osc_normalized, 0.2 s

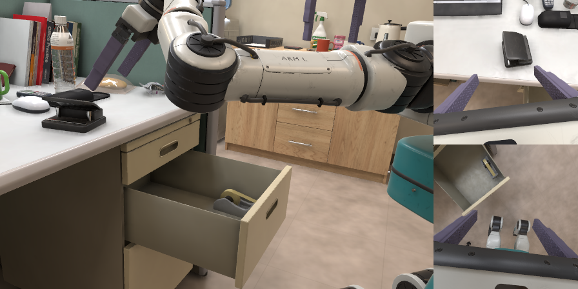R 432 85 579, 0 0 -100, 0 -100 0, 128. L 410 636 481, 36 47 -81, 84 -54 5, 128. Camera -418 703 619, 88 -34 -33, -34 -94 6

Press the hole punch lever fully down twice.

done
